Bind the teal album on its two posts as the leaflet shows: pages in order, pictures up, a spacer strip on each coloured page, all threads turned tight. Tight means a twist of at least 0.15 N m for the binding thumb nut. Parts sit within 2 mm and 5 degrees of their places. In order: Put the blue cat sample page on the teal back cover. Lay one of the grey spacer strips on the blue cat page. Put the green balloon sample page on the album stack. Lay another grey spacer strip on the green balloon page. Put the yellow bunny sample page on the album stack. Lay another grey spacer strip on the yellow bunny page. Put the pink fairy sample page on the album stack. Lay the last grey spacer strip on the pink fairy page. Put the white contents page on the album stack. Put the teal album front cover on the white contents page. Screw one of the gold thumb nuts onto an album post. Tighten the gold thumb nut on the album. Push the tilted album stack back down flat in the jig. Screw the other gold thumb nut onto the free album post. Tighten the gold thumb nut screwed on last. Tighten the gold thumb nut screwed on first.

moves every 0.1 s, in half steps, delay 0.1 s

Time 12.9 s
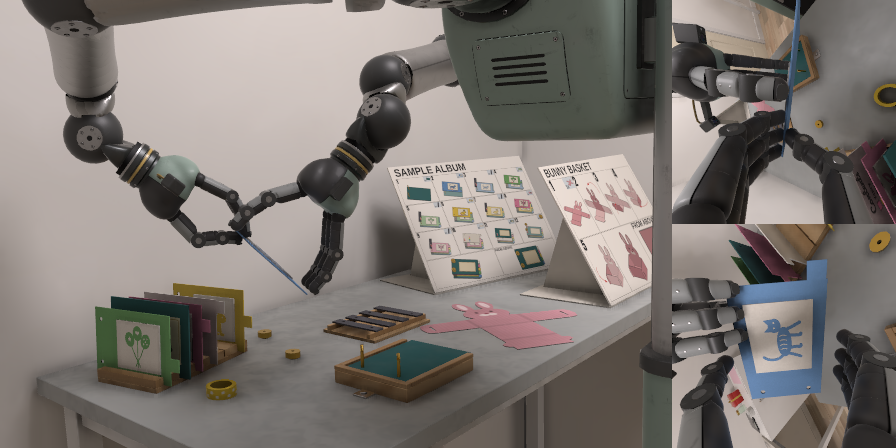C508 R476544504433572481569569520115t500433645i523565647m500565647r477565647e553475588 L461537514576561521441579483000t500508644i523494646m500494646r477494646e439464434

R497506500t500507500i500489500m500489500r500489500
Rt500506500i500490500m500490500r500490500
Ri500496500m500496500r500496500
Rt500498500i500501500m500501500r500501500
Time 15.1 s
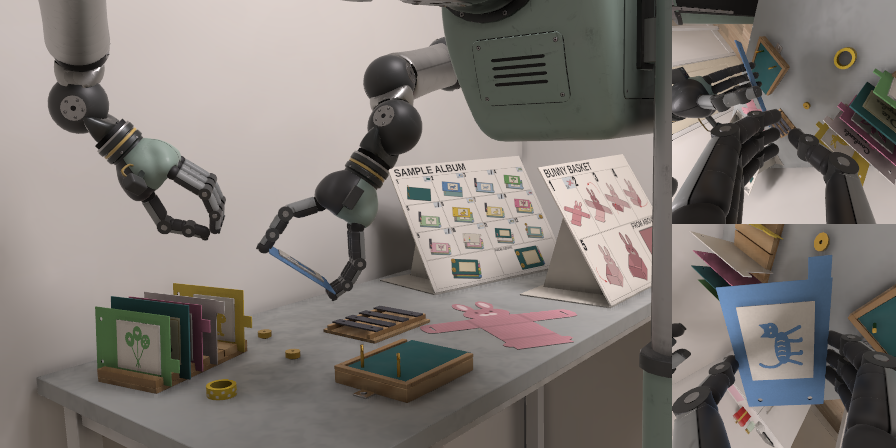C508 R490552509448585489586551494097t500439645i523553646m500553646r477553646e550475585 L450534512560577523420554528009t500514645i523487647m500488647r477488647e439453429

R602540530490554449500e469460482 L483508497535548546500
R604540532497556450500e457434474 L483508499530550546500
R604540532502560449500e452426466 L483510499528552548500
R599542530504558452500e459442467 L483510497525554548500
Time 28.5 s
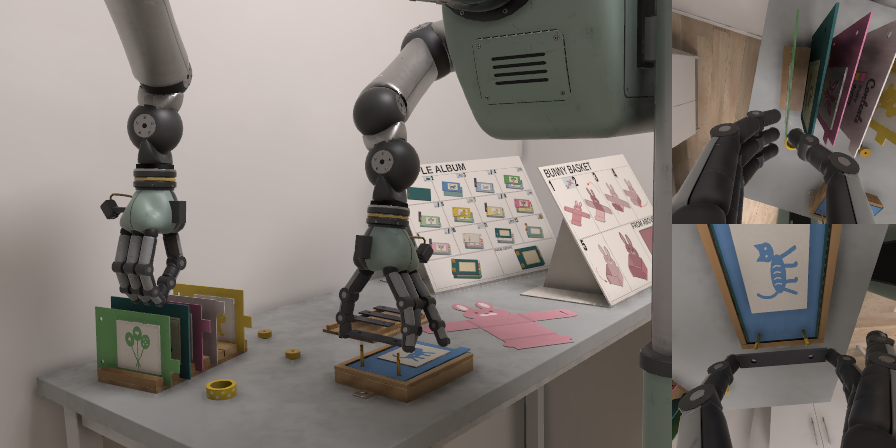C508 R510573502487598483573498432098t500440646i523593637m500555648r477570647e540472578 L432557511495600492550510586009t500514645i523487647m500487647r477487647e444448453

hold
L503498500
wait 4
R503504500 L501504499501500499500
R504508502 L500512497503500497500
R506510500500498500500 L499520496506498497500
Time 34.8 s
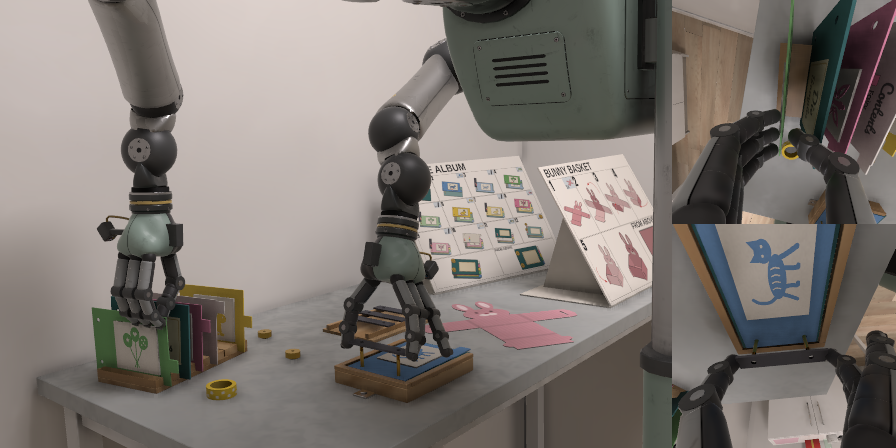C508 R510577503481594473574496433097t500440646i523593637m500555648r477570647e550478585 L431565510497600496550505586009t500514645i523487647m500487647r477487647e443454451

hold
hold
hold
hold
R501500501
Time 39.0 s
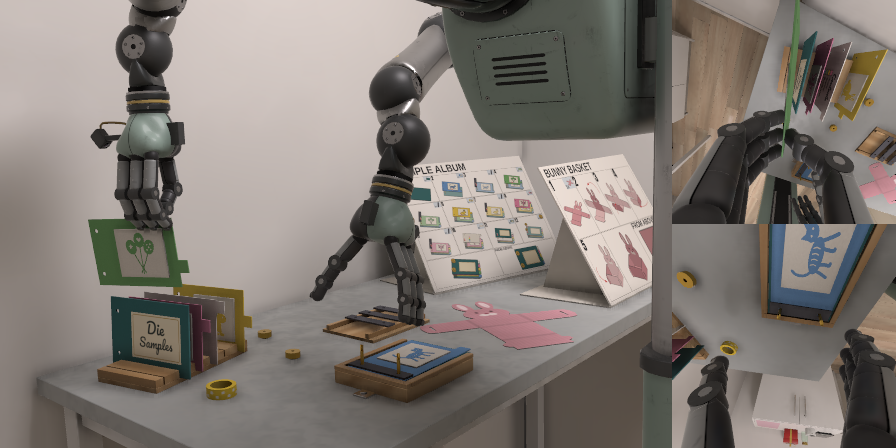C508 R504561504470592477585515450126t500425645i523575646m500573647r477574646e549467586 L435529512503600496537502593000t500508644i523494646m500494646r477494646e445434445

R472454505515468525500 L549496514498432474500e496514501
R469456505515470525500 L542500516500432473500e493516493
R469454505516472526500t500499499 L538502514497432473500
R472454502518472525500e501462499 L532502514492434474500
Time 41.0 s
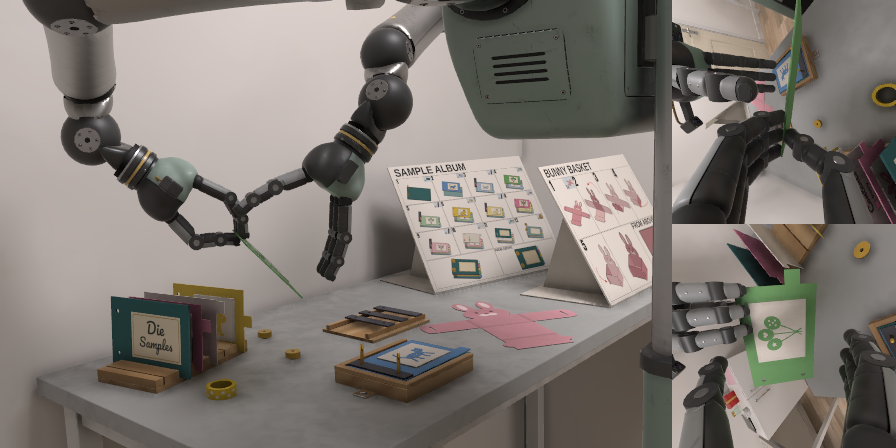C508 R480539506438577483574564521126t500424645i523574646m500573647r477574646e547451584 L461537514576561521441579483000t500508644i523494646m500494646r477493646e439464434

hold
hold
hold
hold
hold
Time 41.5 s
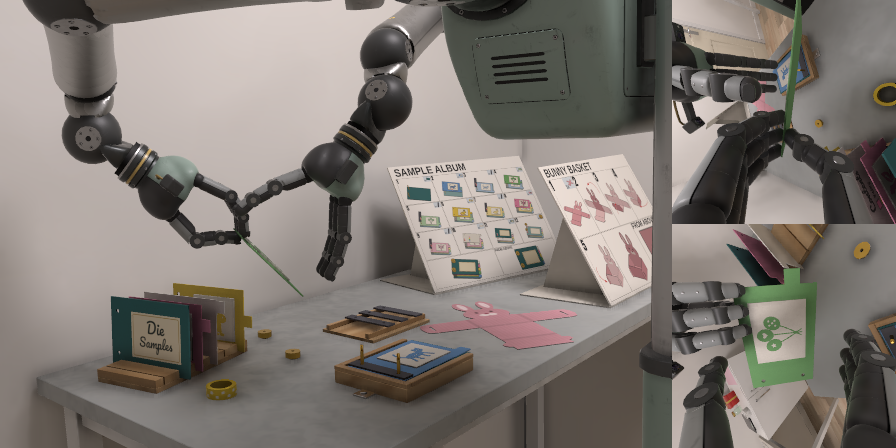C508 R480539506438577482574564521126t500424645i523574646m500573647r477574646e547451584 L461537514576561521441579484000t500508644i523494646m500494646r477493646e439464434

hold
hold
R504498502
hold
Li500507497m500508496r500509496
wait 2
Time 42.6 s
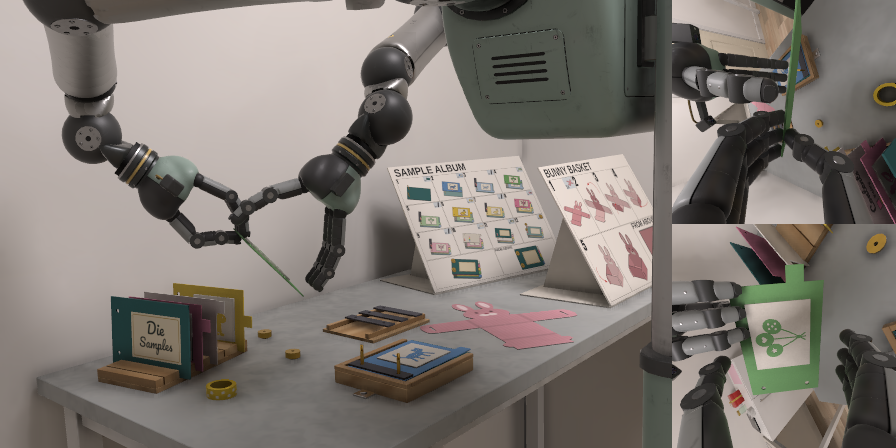C508 R476544505432571481569570518118t500431645i523566647m500567647r477566647e547460585 L461537514576561521441579484000t500508644i523494646m500494646r477494646e439464434

R490514495497502511500t500509500i500490500m500490500r500490500 L504498499
R499506499t500508500i500489500m500489500r500489500
R501500499t500506500i500490500m500490500r500490500
Rt500499500i500495500m500495500r500495500
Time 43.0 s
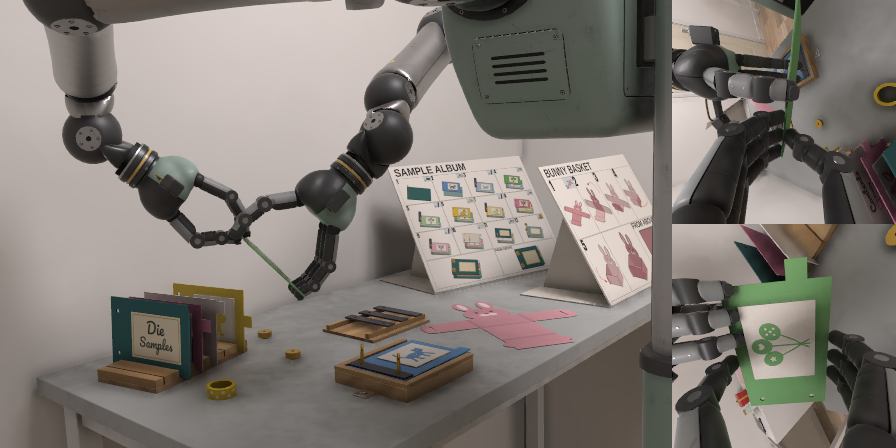C508 R474546504429567481565574517099t500439645i523555647m500555646r477556647e548465586 L461537514576561521441579484000t500508644i523494646m500494646r477494646e439464434

Ri500500501m500500501r500500501
Rt500504502i500499501m500499501r500499501
Rt500509502i500497500m500497500r500497500
Ri500495500m500495500r500495500
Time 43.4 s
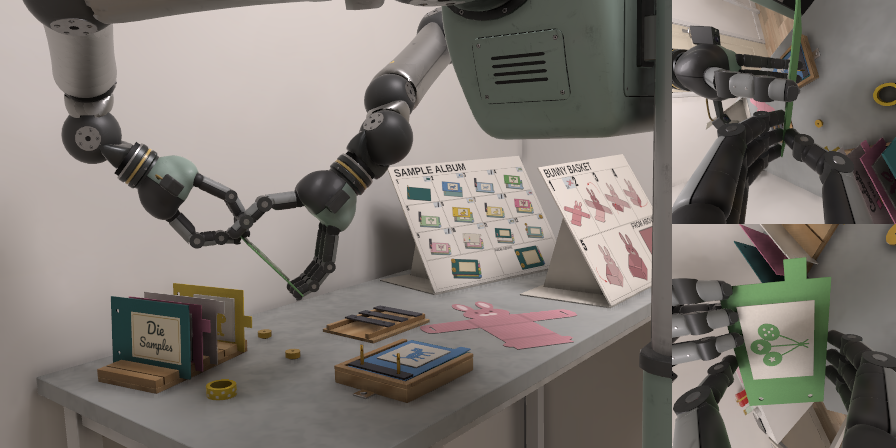C508 R474546504429567481565574517099t500439646i523555647m500555647r477555647e549465586 L461537514576561521441579484000t500508644i523494646m500494646r477494646e439464434

Rt500510501i500492500m500491500r500492500
Rt500510500i500492500r500491500
Ri500492500 Lt500490496i500506498m500506498r500507497
Rt500511501 Lt500497499i500502499m500502499r500502499
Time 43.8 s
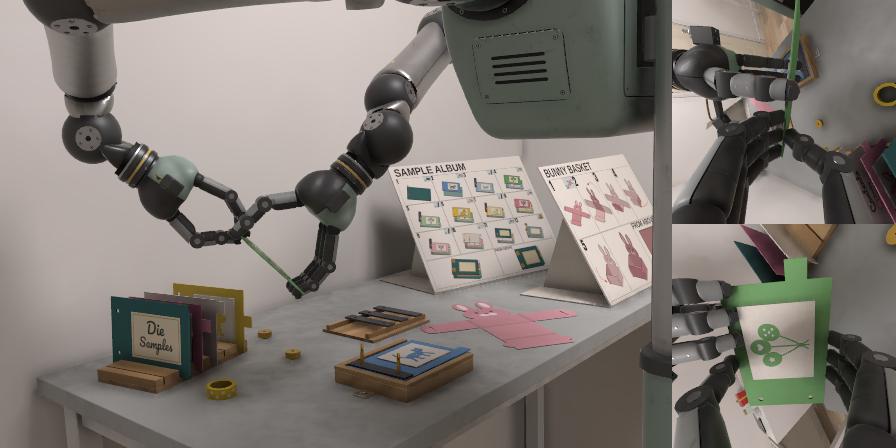C508 R474546504429567481565574517097t500439645i523553647m500553646r477553646e549465586 L461537514576561521441579484000t500508644i523494646m500494646r477494646e439464434

Rr500494500 Lt500501500i500499500m500499500r500499500
hold
L503498500t500501500i500499500m500499500r500499500
R503498500 L494492497i500499500m500499500r500499500
R506498500500502500500 L485484495501502501500t500503500i500497500m500497500r500497500
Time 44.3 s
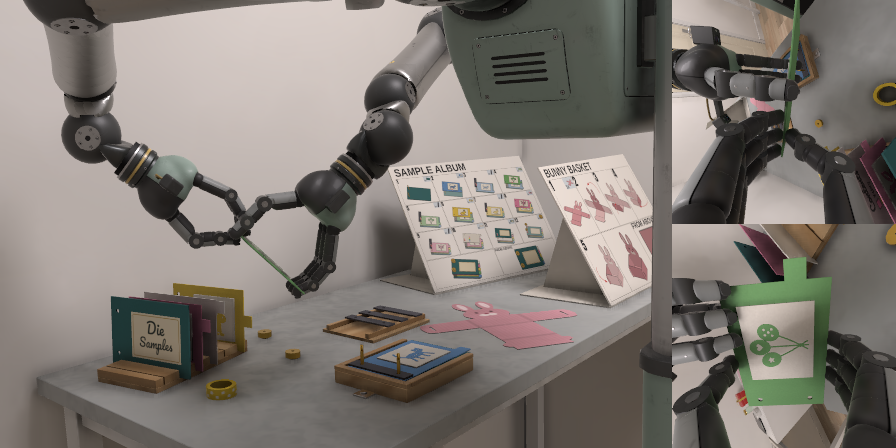C508 R474546504429567481565574517097t500438645i523553646m500553646r477553646e549465586 L461536514576561521441579484000t500510644i523492646m500492646r477492647e439464434

R514502503499506493500 L476476501511510512500i500497500
R527508505496512487500 L470476509522520523500
R549516512492522477500 L482488519533532532500i500498500m500498500r500497500
R572526518488532464500e484486485 L496502528541540541500t500502500i500498500m500498500
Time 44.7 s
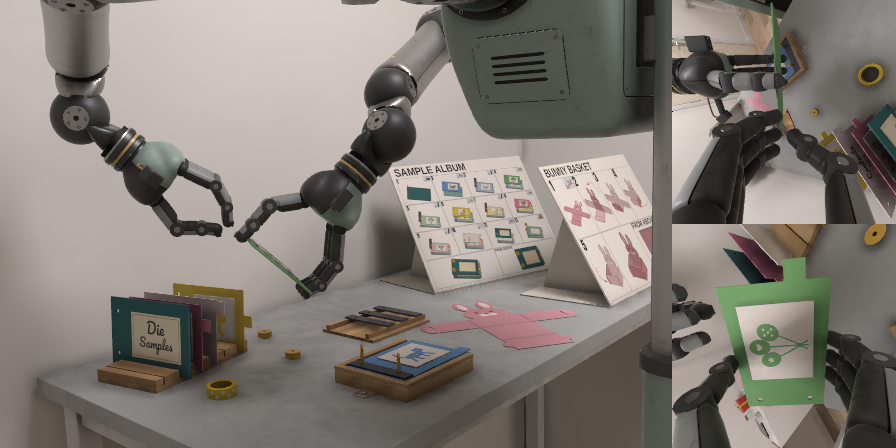C508 R480548506434574485574567508097t500438645i523552646m500553646r477553646e548464585 L454533516569569521429570505006t500513644i523489646m500489646r477489647e440457436

R590530526486540453500e479474484 L503508533544542544500
R598534532488548446500 L502508531544542544500
R602538530492554445500 L502508531541544544500
R604540532496558446500 L503508533537548545500e503474509
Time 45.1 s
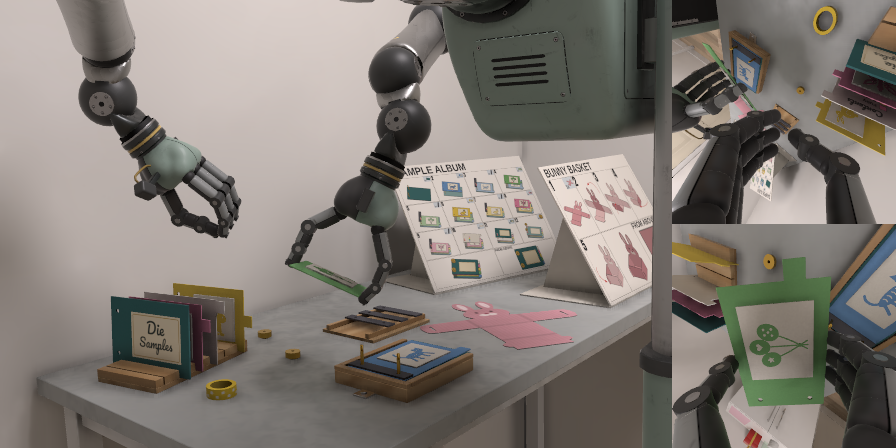C508 R501556512462592495590535473097t500438645i523552646m500553646r477553646e543461581 L454535523551582526420535549009t500514644i523487646m500488646r477487647e440453434

R604540532502558449500 L503508533531550545500
R602542530504556452500e478500479 L503508533525552548500
R583550524506546459500e477498481 L505508531522552547500
R562554519504536469500e489518488 L505508531524554549500
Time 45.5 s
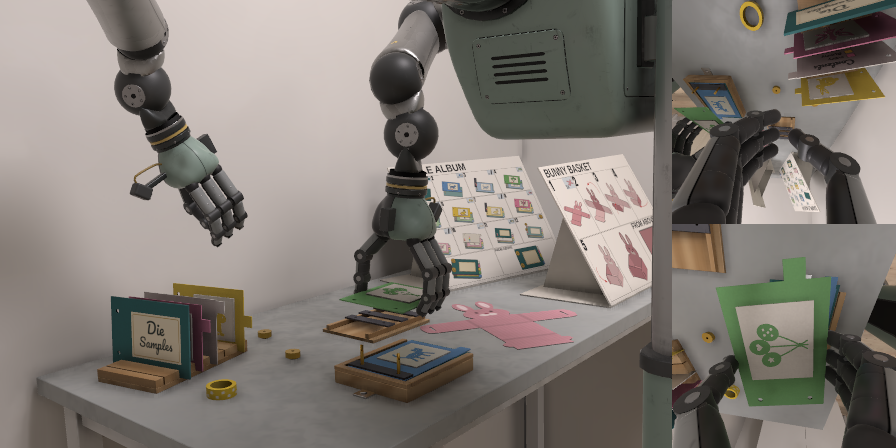C508 R522566518496600504578506438097t500438645i523552646m500553646r477553646e539461577 L454538531531591528442495581009t500514644i523487646m500488646r477487647e441446439

R535546508502520482500e496528496 L502510528521554549500
R515532502e499522499 L503508530517554547500
R506516500e501514501 L503508533511554547500
L503510533504556548500
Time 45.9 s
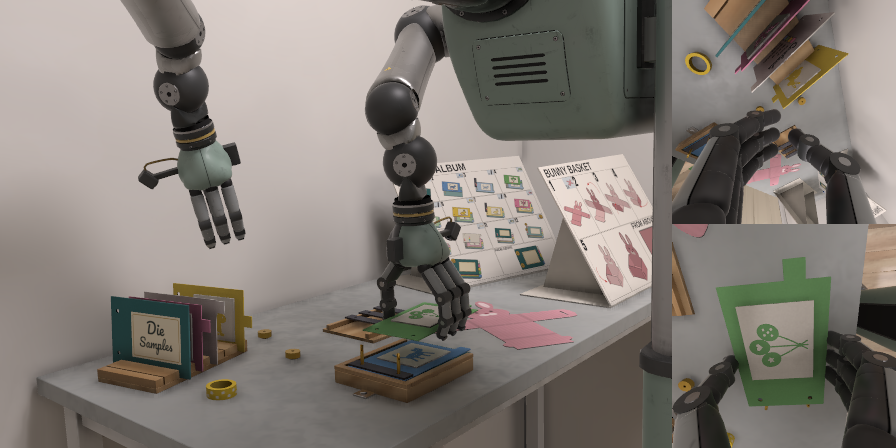C508 R526574519504600505573500431097t500438645i523552646m500553646r477553646e538465576 L453540537513594532480471594009t500514644i523487646m500488646r477487647e443443443

L503508533500556550500
L503508533500556550500
L503508530498550545500
L503508524497542538500e516504540
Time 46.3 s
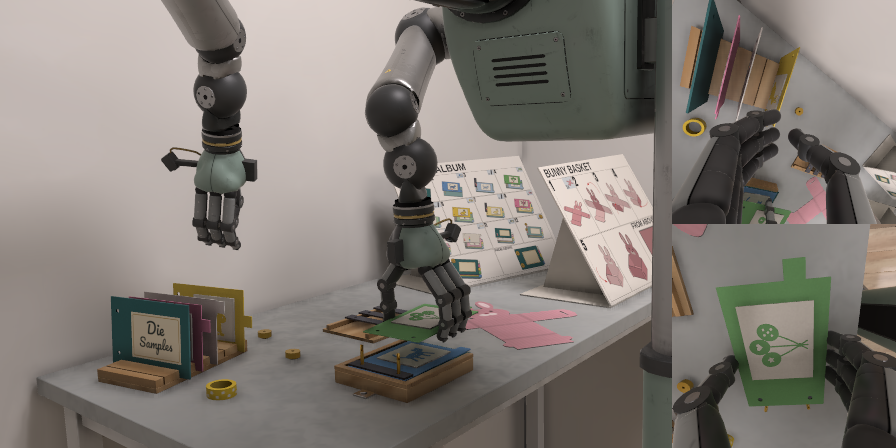C508 R526574520504600505573500431097t500438645i523552646m500553646r477553646e538466576 L453543544491594532532473591009t500514644i523487646m500488646r477487647e448437456

L504506516499530528500e508512526
L503504509499518517500
hold
L501498499501502501500
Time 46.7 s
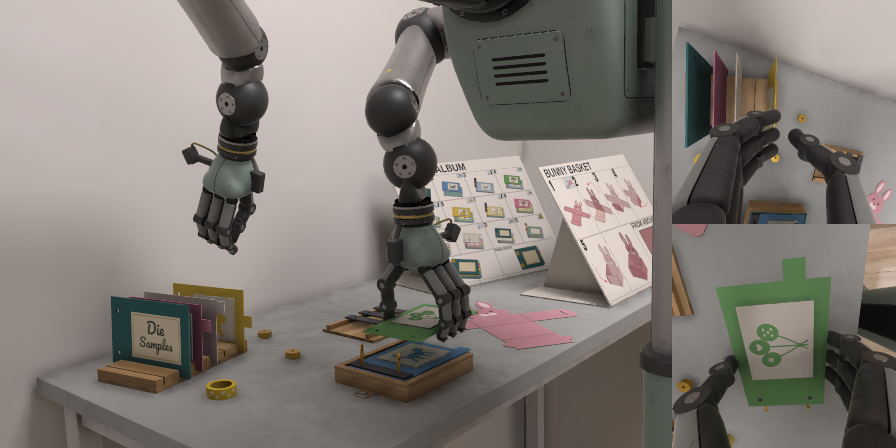C508 R526574520504600505573501431097t500438645i523552646m500553646r477553646e538466576 L453544548480592534553481582009t500514644i523487646m500488646r477487647e451438462

hold
hold
hold
hold
L500498500
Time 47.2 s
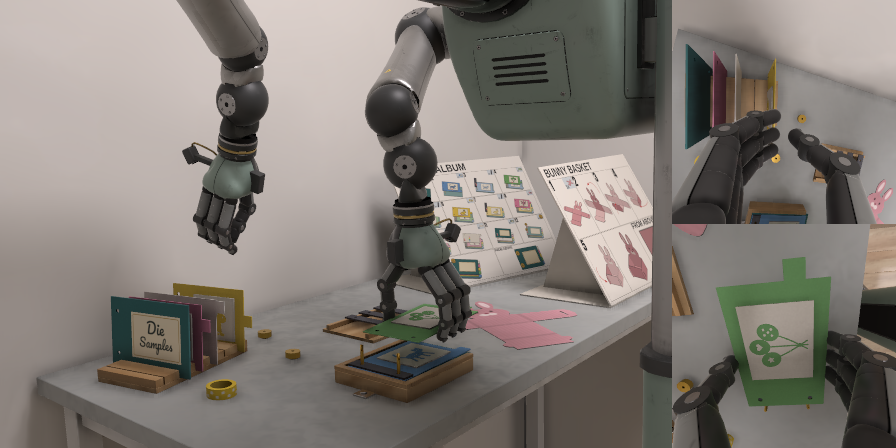C508 R526574519504600505573501431097t500438645i523552646m500553646r477553646e538466576 L453544548480592534554481582009t500514644i523487646m500488646r477487647e450438462

hold
hold
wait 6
R493502490
R485502481501500501500
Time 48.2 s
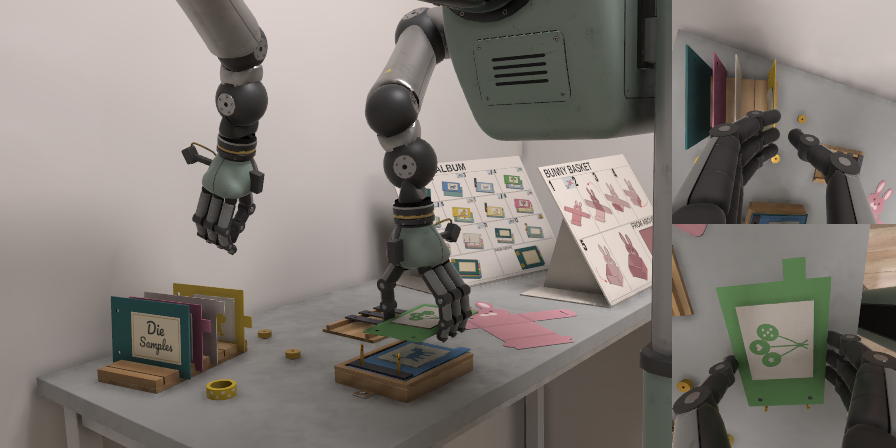C508 R526574519504600505573501431097t500438645i523552646m500553646r477553646e538466576 L453544548480592534554481582009t500514644i523487646m500488646r477487647e450438462

R481502474504500502500
R480502472 L500498497
R484502477
R489502485501500501500
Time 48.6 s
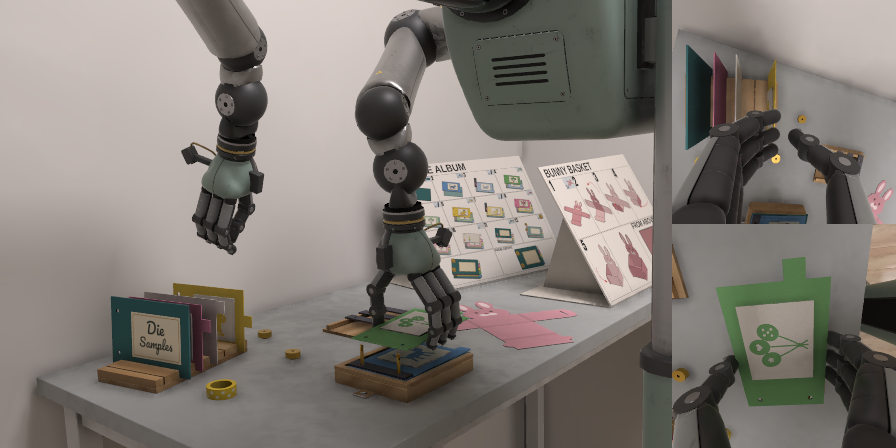C508 R521575514504600507573502431097t500438645i523552646m500553646r477553646e533468571 L453544547480592534554481582009t500514644i523487646m500488646r477487647e450438462

R496504493t500511501m500494500r500494501
R501504499
R503502500
hold
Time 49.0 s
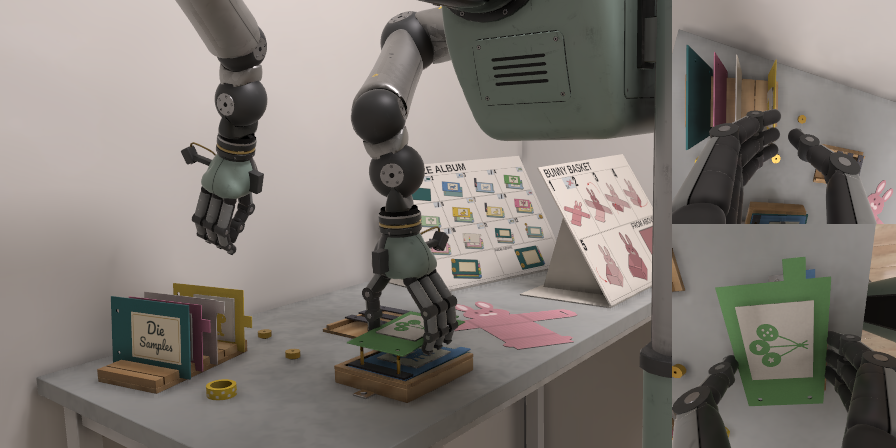C508 R520576513503600507573503432097t500438645i523552646m500552646r477553647e531469568 L453544548480592534554481582009t500514644i523487646m500488646r477487647e450438462

hold
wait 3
R501500501500498500500
R500502500
R501502499
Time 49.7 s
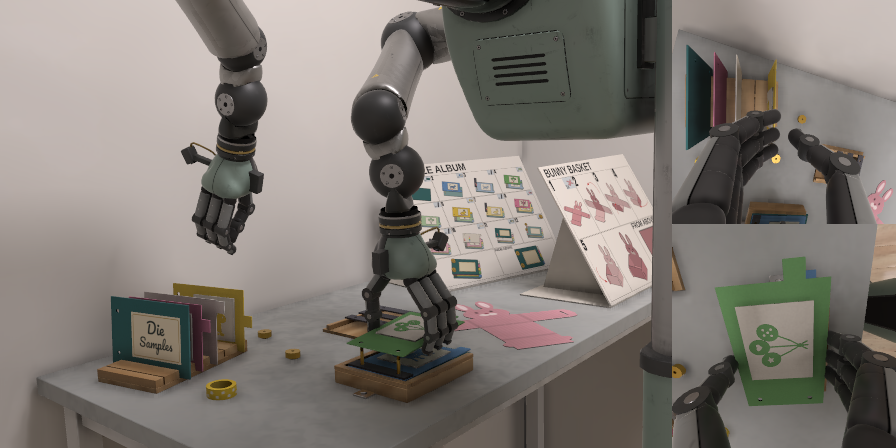C508 R520576513503600507573503432097t500438645i523552646m500552646r477553647e532469568 L453544548480592534554481582009t500514644i523487646m500488646r477487647e450438462

R504504499
R503504500
R501504499
R501506499
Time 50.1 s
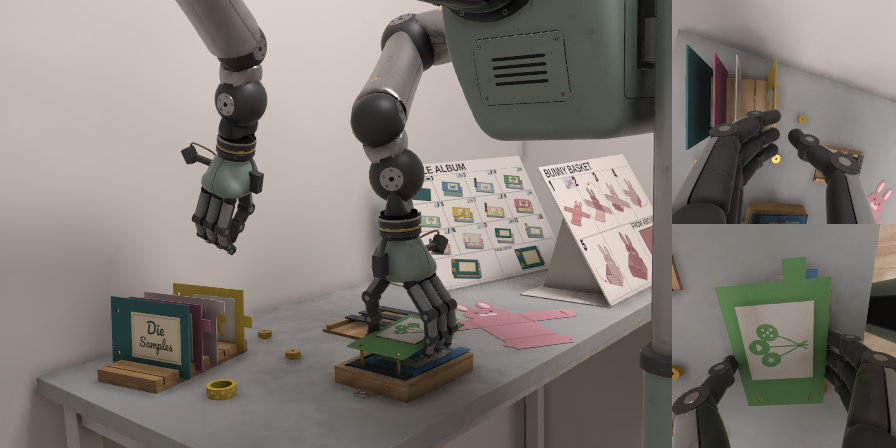C508 R520577513503600507573503432097t500438645i523552646m500552646r477553647e532469568 L453544547480592534554481582009t500514644i523487646m500488646r477487647e450438462

R501510499
R503512500
R503512500
R501512499
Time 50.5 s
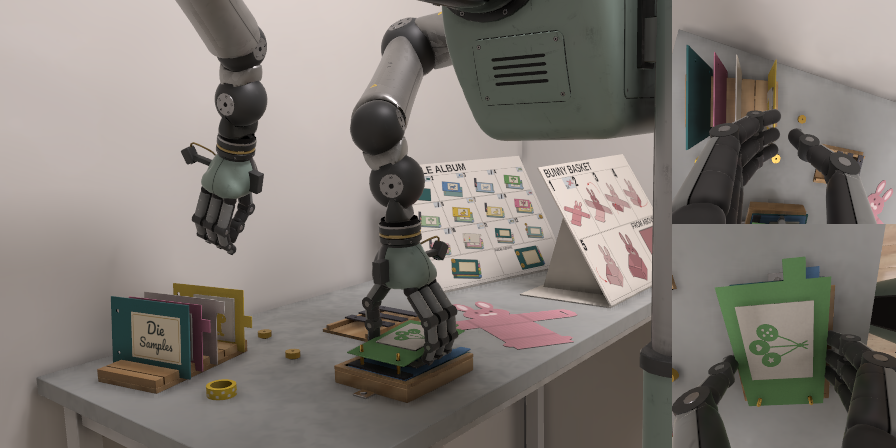C508 R520580513503600508573503432097t500438645i523552646m500552646r477553647e532472568 L453544548480592534554481582009t500514644i523487646m500488646r477487647e450438462

hold
hold
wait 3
R503500500t500505501i500497500m500497500r500497500
R503502500t500499500i500500501m500500501r500499500
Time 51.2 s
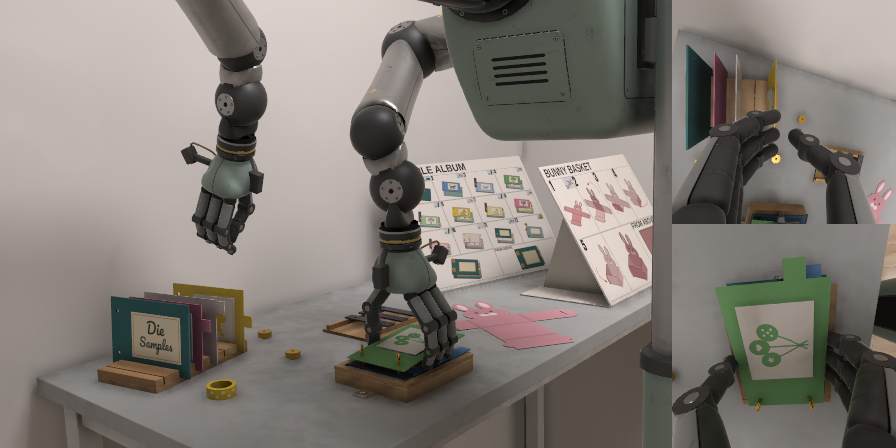C508 R520581513503600508573503432097t500438645i523552646m500552646r477553647e532472568 L453544548480592534554481582009t500514644i523487646m500488646r477487647e450438462

Ri500501500m500501500r500501500
Ri500501500r500501500
Rt500499500i500501500m500501500r500501500
R501496499i500501500m500501500r500502500
R501486499t500496500i500505500m500505500r500505500
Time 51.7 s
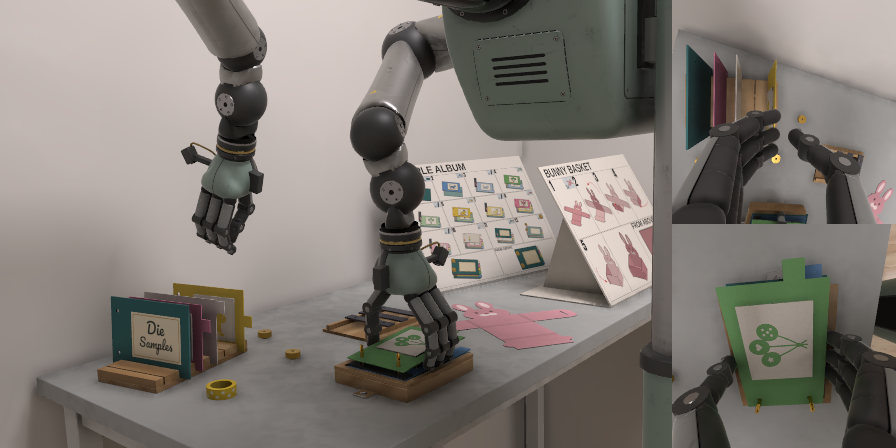C508 R520582513503600508573503432101t500436644i523554647m500554646r477554646e532473568 L453544548480592534554481582009t500514644i523487646m500488646r477487647e450438462

R501474501t500495500i500509500m500509500r500509500
R501452507499500501500t500493500i500512500m500512500r500511500
R498438521t500496501i500511500m500511500r500511500
R492460556493500504500t500496501i500508500m500508500r500508500e550458560
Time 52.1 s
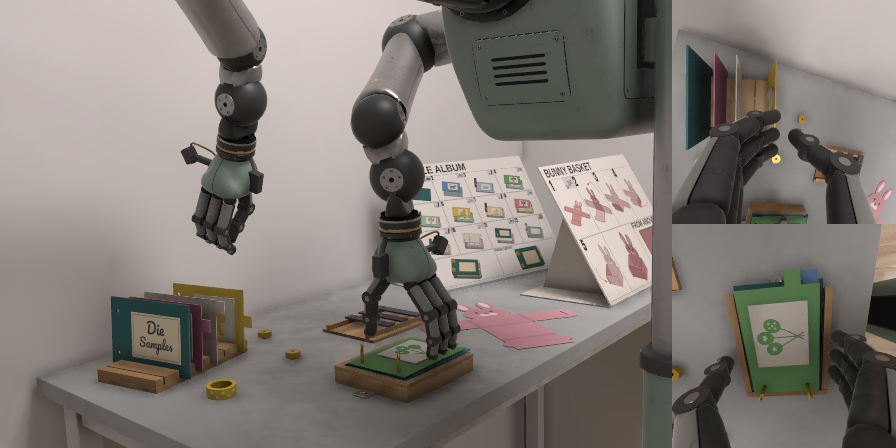C508 R520576513503600507573503432114t500431644i523562647m500562647r477562647e532469570 L453544547480592534554481582009t500514644i523487646m500488646r477487647e450438462

R487490592490500507500t500499500e583472589
R485506610488500508500e602488591
R482510613486500508500e609494582 Le501504504
R482512610486500508500e604496564
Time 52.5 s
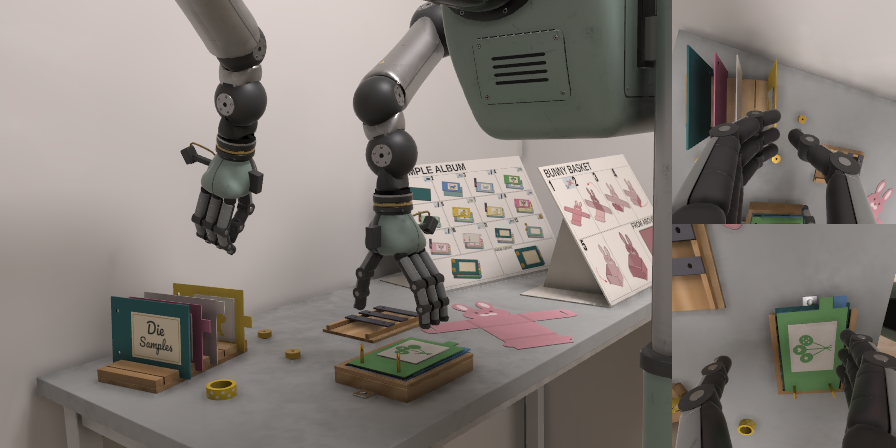C508 R517572534498600499573501432124t500429645i523570647m500570647r477570647e554462590 L453544548480592534554481582009t500514644i523487646m500488646r477487647e450438462

R482512610487500509500e597498551 Le500504500
R482510610487500509500
R484510606487500509500
R485510596488500508500
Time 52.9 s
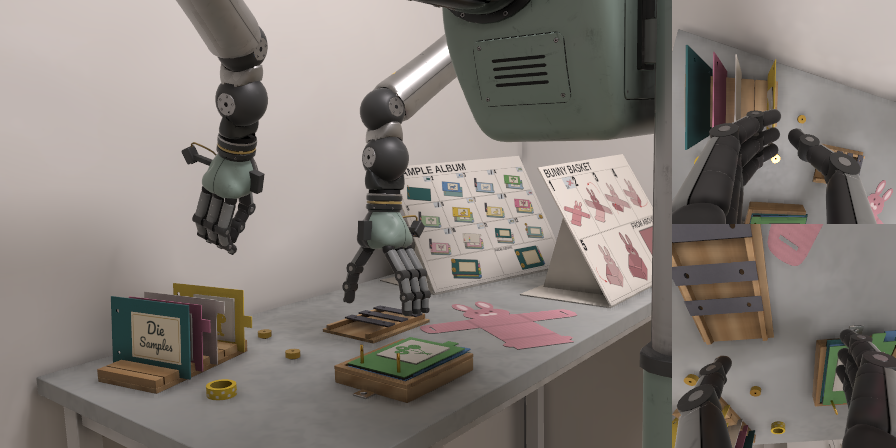C508 R512574559491599488573499432124t500428645i523570647m500570647r477570647e573462599 L453544548480592534554481582009t500514644i523487646m500488646r477487647e450438461

R486508582491500508500
R491506555494500505500
R496502531
R498500513 L502498496
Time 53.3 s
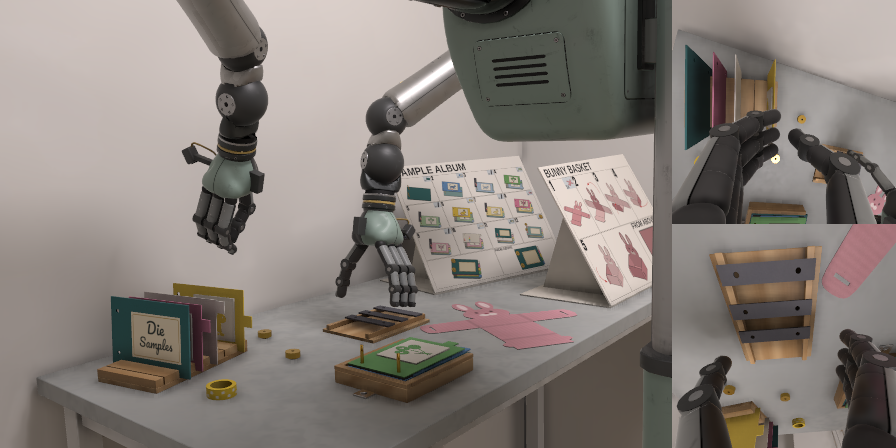C508 R510576575487597482574498432124t500428645i523570647m500570647r477570647e579463601 L453544548480592534554481582009t500514644i523487646m500488646r477487647e450438462

R499498501
hold
hold
hold
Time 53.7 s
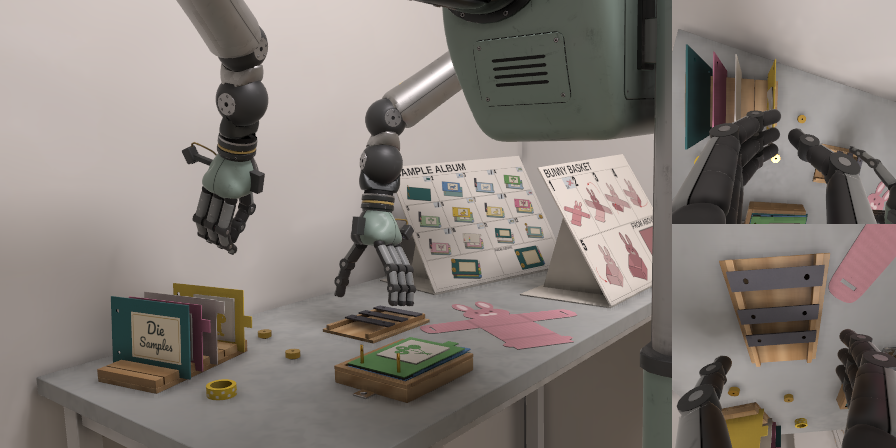C508 R509576576487598482574498432124t500428645i523570647m500570647r477570647e579463601 L453544548480592534554481582009t500514644i523487646m500488646r477487647e450438462

hold
R500498497499500501500
hold
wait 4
R499498496
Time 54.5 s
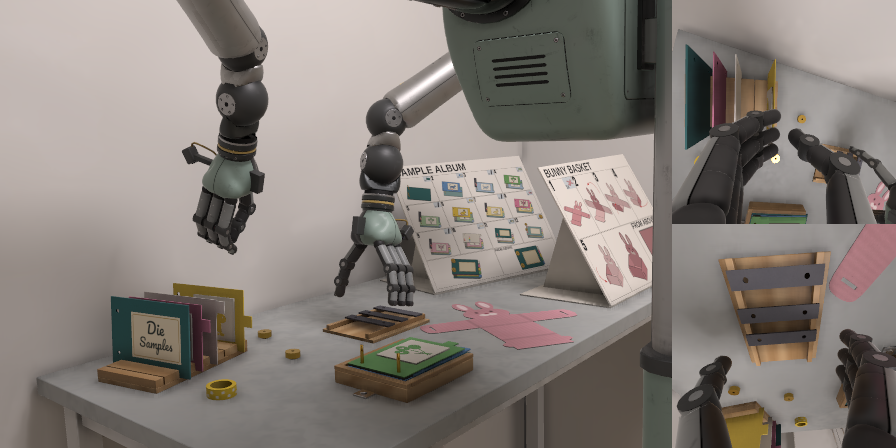C508 R509576576486597482574498432124t500428645i523570647m500570647r477570647e580463601 L453544548480592534554481582009t500514644i523487646m500488646r477487647e450438462

hold
hold
hold
R501504499
R501512499501502499500
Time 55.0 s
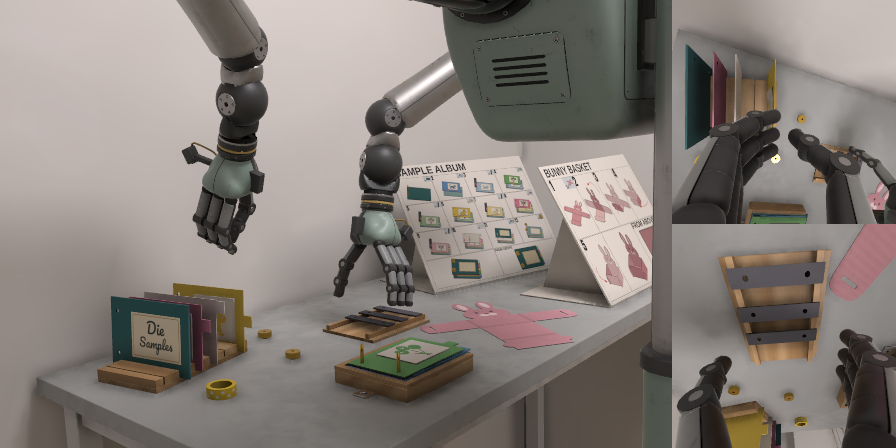C508 R509576575486597482574498432124t500428645i523570647m500570647r477570647e579463601 L453544548480592534554481582009t500514644i523487646m500488646r477487647e450438462

R500524497
R500532497
R500534497e486516494
R499528499501502501500e483514494
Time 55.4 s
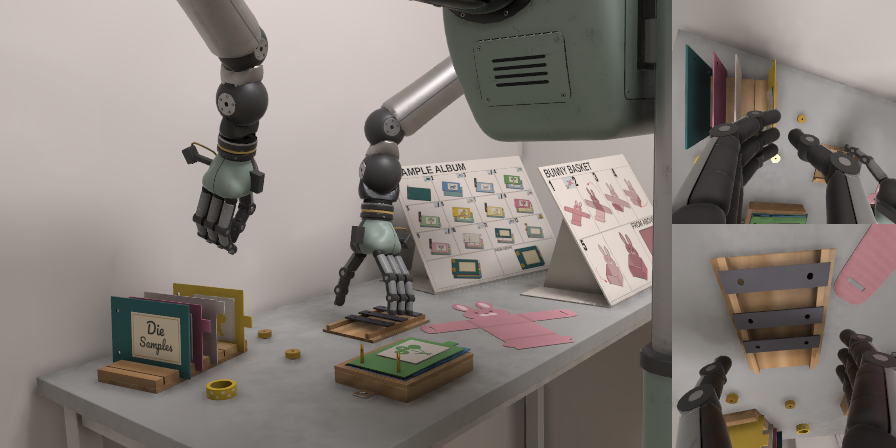C508 R509581575487598482573498432124t500428645i523570647m500570647r477570647e578466600 L453544548480592534554481582009t500514644i523487646m500488646r477487647e450438462

R500520497
R503512497
R501504499
hold
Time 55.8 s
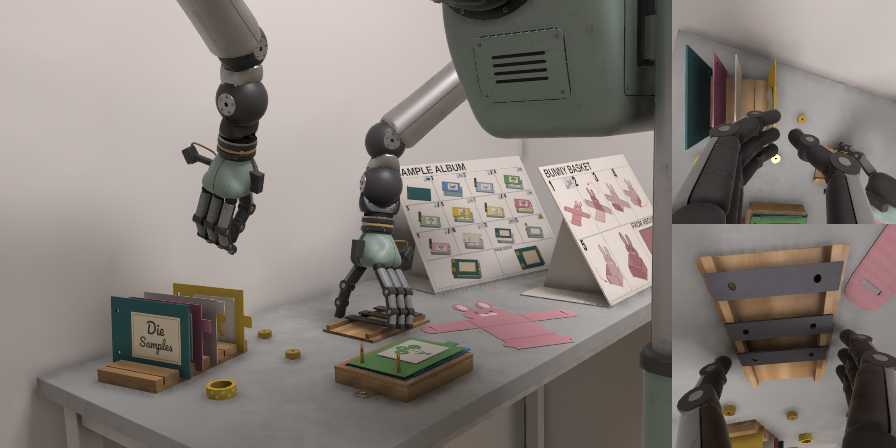C508 R509587575486598483572498431124t500428645i523570647m500570647r477570647e576469599 L453544548480592534554481582009t500514644i523487646m500488646r477487647e450437462

hold
Rt500503500i500504499m500497500
Rt500510503i500512495m500487503
Ri500514494
Rt500509502i500512494m500488502
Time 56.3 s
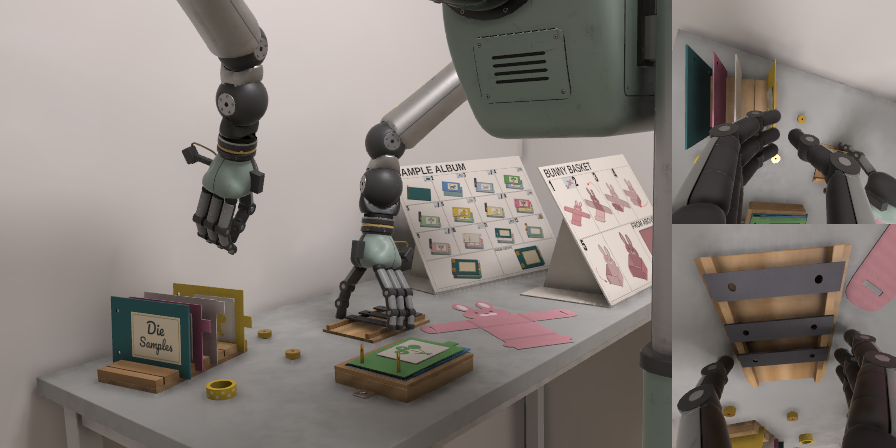C508 R509587575486598483572498431113t500433646i523577644m500564648r477570647e576469599 L453544548480592534554481582009t500514644i523487646m500488646r477487647e450437462

Rt500506501i500508496m500492501
Rt500505500i500506497m500494500
Rt500504500m500493500
Ri500504498m500492500
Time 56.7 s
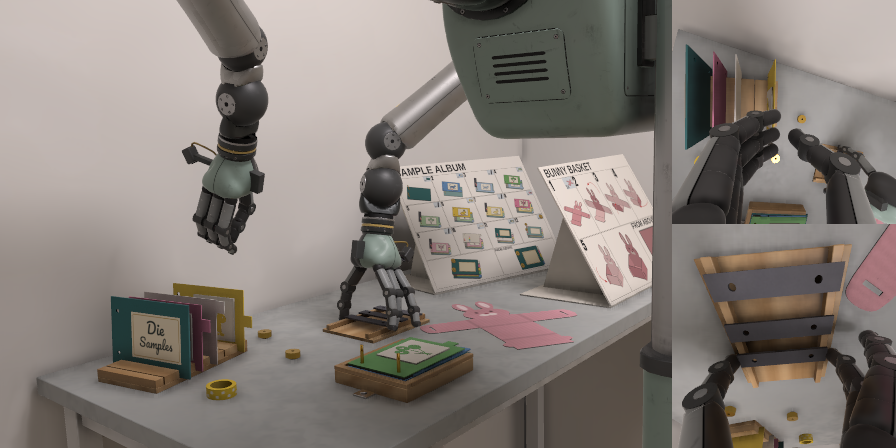C508 R509586575486598483572498431099t500439647i523587639m500556649r477570647e576469599 L453544548480592534554481582009t500514644i523487646m500488646r477487647e450437462

hold
Rt500504500i500503499
Rt500505500i500503499
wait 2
R501486499
R502470496
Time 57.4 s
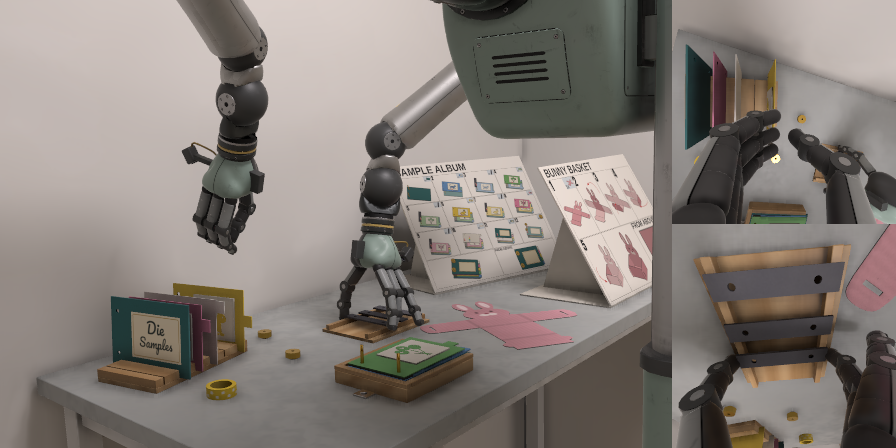C508 R509586576486598483572498431098t500439646i523593637m500555649r477570647e576468599 L453544548480592534554481582009t500514644i523487646m500488646r477487647e450437462

R502446490
R501430480
R500442445
R503462407
